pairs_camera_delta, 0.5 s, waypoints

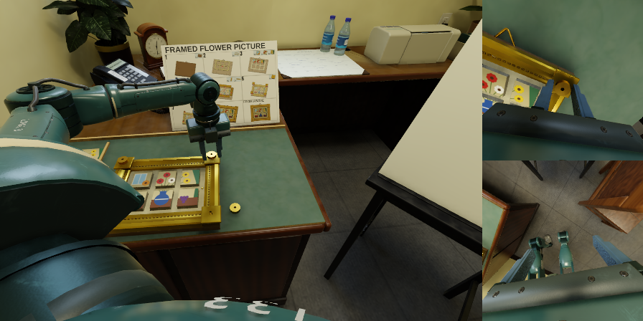R 355 112 212, 0 73 68, 80 41 -44, 110. L -88 -19 691, 0 73 68, 96 -20 21, 34. Base. Head 37 43. Camera 1274, 0 -73 -68

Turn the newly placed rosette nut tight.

R: position x=+0 y=+0 z=+0 | L: position x=+0 y=+0 z=+0 rotation rx=-0.1 ry=-46.8 rz=-43.5 | base forward=+0 left=+0 turn_left=+0.0 | head pan=-0.1 tilt=+0.0
